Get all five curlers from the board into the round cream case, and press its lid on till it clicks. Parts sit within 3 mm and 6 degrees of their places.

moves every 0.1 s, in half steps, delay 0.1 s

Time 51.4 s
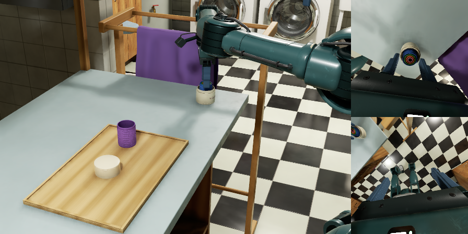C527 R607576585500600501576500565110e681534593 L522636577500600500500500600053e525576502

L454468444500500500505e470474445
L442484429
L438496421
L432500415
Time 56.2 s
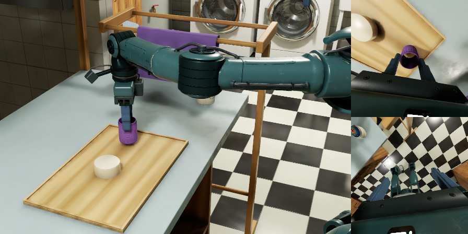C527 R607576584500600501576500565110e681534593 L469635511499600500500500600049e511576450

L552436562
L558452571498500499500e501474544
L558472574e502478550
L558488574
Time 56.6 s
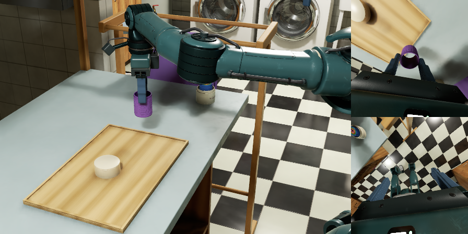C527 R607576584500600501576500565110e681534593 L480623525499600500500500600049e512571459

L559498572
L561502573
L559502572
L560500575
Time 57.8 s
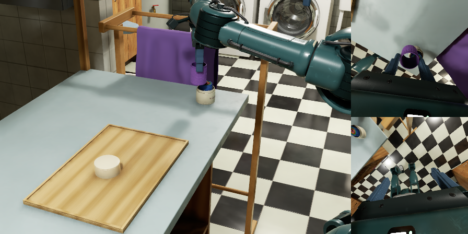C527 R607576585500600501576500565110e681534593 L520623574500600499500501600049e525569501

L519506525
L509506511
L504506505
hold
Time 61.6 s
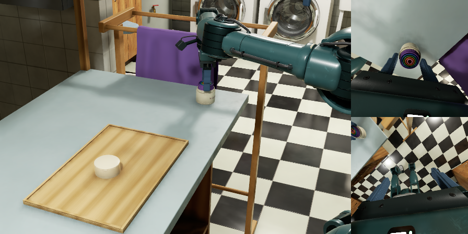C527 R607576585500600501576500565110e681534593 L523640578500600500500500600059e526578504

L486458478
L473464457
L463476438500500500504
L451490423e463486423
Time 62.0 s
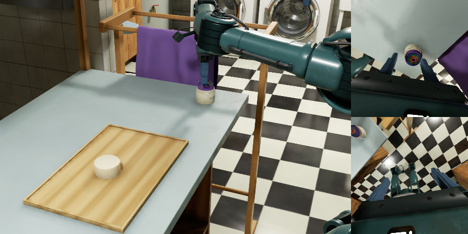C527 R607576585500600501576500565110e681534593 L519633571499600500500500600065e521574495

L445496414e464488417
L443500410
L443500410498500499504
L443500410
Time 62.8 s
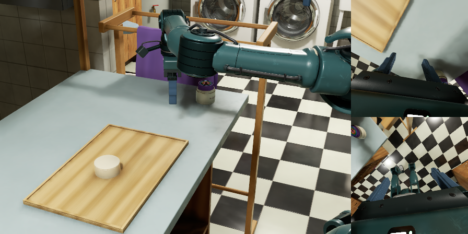C527 R607576584500600501576500565110e681534593 L494632532500600500500500600072e511574457

L443500410
L443500410
L443500410500500500504e510502439
L442500412e511498449
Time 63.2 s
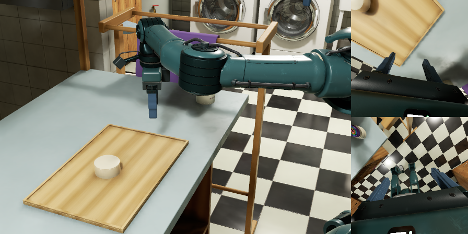C527 R607576584500600501576500565110e681533593 L481632512500600500500500600076e513575442

L442498412
L443500410
L443502410500498500504
L447508415
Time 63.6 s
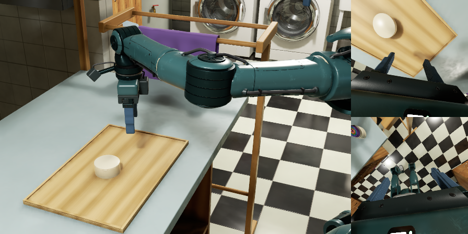C527 R607576585500600501576500565110e681534593 L468632492500600500500500600080e515577432

L452516426
L462524445
L476528461
L488528479
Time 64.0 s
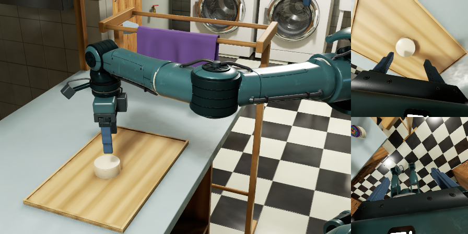C527 R607576584500600501576500565110e681534593 L459636477500600500500500600081e516579429

L496526492
L498518499
L500510500
L500504500
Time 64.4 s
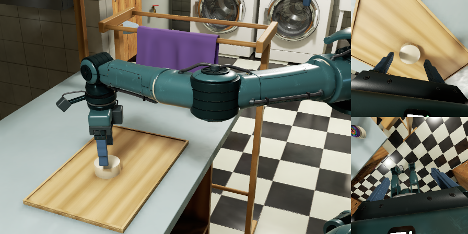C527 R607576585500600501576500565110e681534593 L457641475500600500499500600081e516580429

hold
hold
hold
L500508500
L500518500500500500494
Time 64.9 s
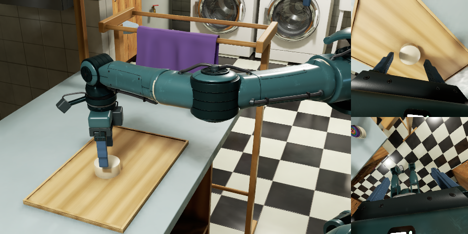C527 R607576584500600501576500565110e681534593 L457641475500600500499500600081e516580429

L500530500
L500536500
L500532500
L500522500
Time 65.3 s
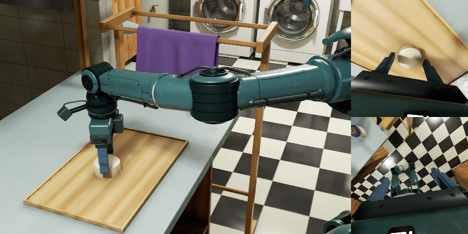C527 R607576584500600501576500565110e681534593 L457648475500600500499500600075e516582430

L500510500
hold
hold
L500500500500500500476
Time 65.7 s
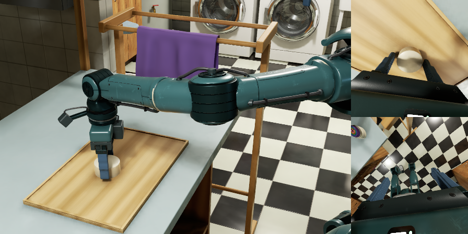C527 R607576584500600501576500565110e681534593 L457650475500600500499500600075e516582430

hold
hold
hold
hold
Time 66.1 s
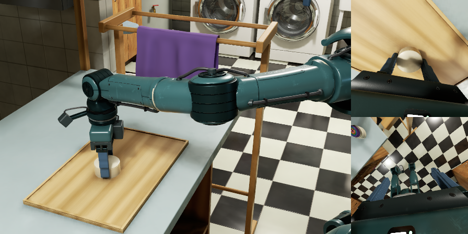C527 R607576584500600501576500565110e681534593 L457650475500600500499500600061e516582430

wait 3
L503494502
L506486509
L514464522
L523444537
L533436554e498476511
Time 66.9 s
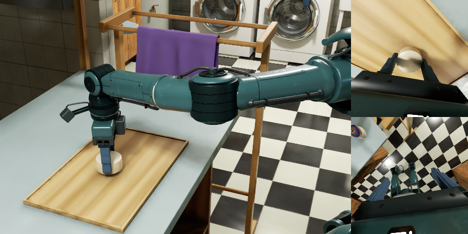C527 R607576584500600501576500565110e681534593 L460644478500600500499500600061e516580430

L543438568
L547452576
L551472578
L552488579
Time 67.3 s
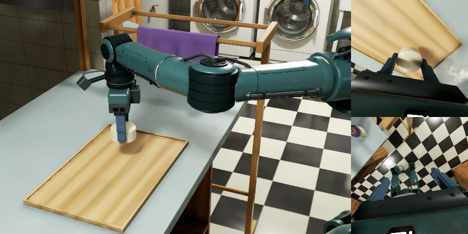C527 R607576585500600501576500565110e681534593 L469633494499600500499500600061e514576435

L551498581
L549502580
L551502581
L551500581e491488559
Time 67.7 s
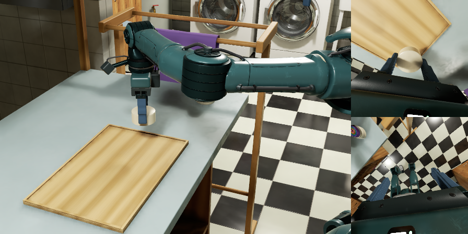C527 R607576584500600501576500565110e681534593 L481632512500600500499500600061e512575445

L551500581
L551500578500500500500
L551500578
L549500580
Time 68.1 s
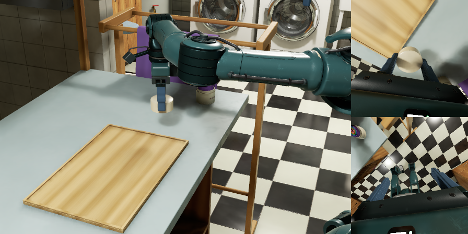C527 R607576584500600501576500565110e681534593 L492632529500600500499500600061e511573459

L551500581
L551500581
L549500580
L551500578e518492576
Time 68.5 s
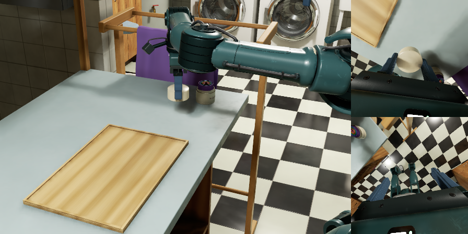C527 R607576585500600501576500565110e681534593 L504632548500600500499500600061e513573476

L551500581
L549500580
L551502578
L545502572
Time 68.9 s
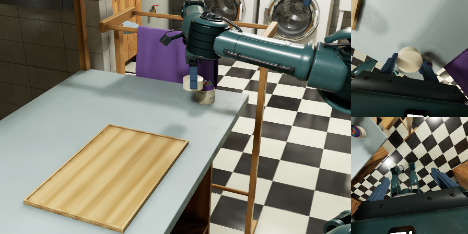C527 R607576585500600501576500565110e681534593 L515632565500600500499500600061e520573493

L540502562
L528504544
L517506529
L507506515
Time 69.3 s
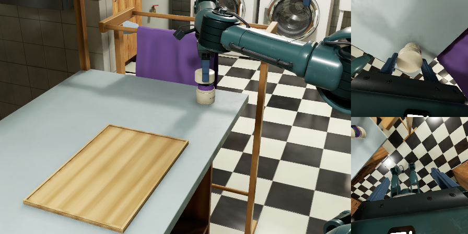C527 R607576585500600501576500565110e681534593 L523633577500600500499500600061e526574503

L501506506
hold
L501502498
hold
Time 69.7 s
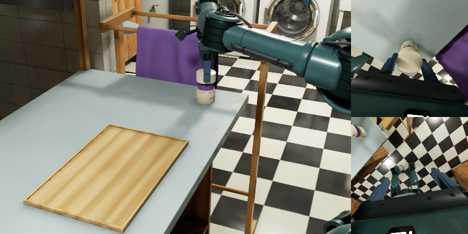C527 R607576584500600501576500565110e681534593 L523634579500600500499500600061e526575504

L500500500
hold
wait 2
L500504500
L500508500
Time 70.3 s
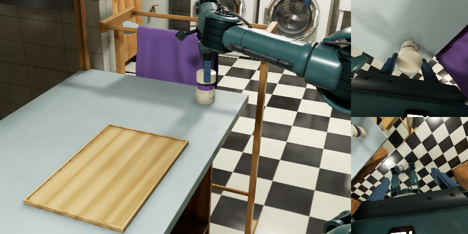C527 R607576585500600501576500565110e681534593 L523634579500600500499500600061e526575504

L500514500
L500518500
L500518500
L500514500
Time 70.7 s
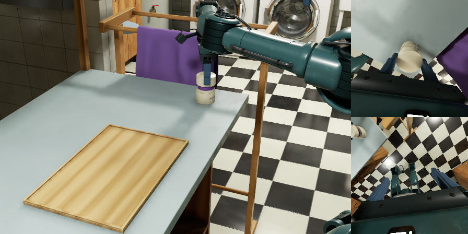C527 R607576585500600501576500565110e681534593 L523637579500600500499500600061e526577504

L500508500
L500504500
hold
L500502500
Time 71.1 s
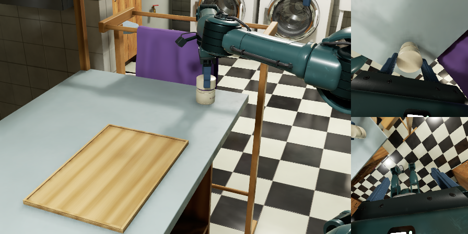C527 R607576585500600501576500565110e681534593 L523639579500600500499500600061e526577504

hold
hold
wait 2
L498502499
L498506499
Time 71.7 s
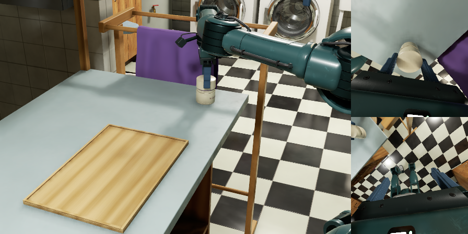C527 R607576585500600501576500565110e681534593 L523639579500600500499500600061e526577504

L500508500
L500510500
L500514500
L500518500
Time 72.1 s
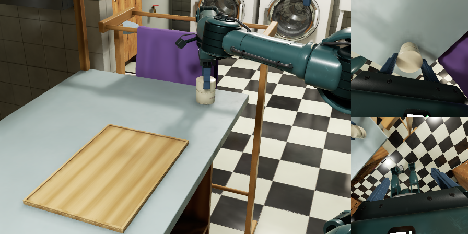C527 R607576584500600501576500565110e681534593 L523640579500600501499499600061e526578504

L500522500
L500516500
L500520500
hold
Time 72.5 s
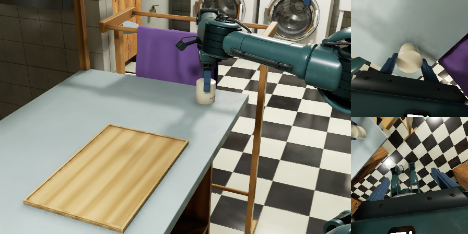C527 R607576584500600501576500565110e681534593 L523642579499600500499500600061e527579505

hold
L498512499
L498506499
L498498499
L498492499
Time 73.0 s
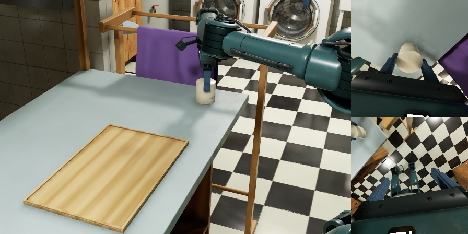C527 R607576585500600501576500565110e681534593 L523642579500600500499500600061e526579504

L500490500
L500490500
L500494500
hold
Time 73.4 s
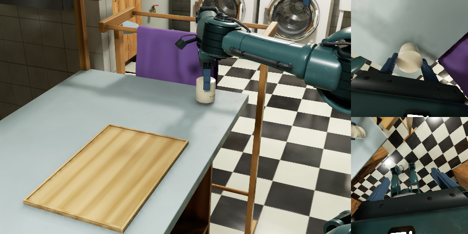C527 R607576585500600501576500565110e681534593 L523640578500600500499500600061e526578504

hold
L502502501
L502506501
L500508500
hold
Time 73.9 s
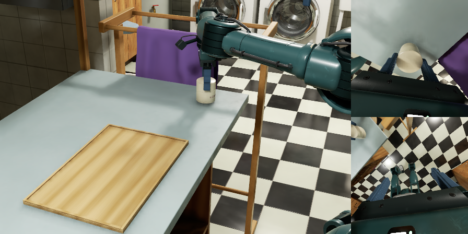C527 R607576585500600501576500565110e681534593 L523641579500600500499500600061e526579504

hold
L500500500
hold
hold
L500500500500500500513
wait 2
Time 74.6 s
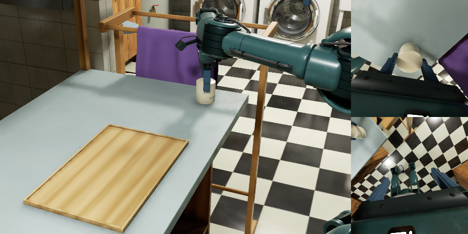C527 R607576585500600501576500565110e681534593 L523642579500600500499500600066e526579504

hold
L500498500500500500504
L500496500
L500488500500500500505
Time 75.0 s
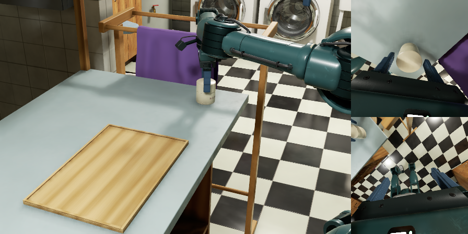C527 R607576585500600501576500565110e681534593 L523641579500600500499500600078e526578504

L500474500
L501458498500500500504
L504440491
L511432481500500500504
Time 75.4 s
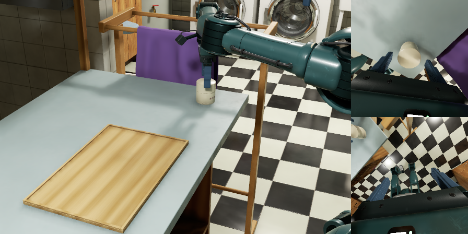C527 R607576585500600501576500565110e681534593 L524634578500600500499500600087e526574503

L522440461
L528456449498500499505e478464451
L524472451e481474458
L519484465498500499504
